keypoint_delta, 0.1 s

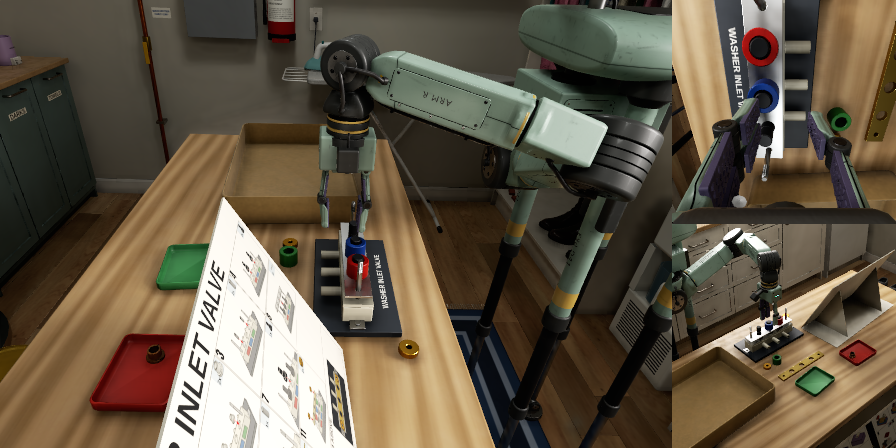R 27 366 626, 0 100 0, -100 0 -2, 46. Base. Camera 1383, 2 52 85, 100 -4 0

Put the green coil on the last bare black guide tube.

R457513522501501500501500500
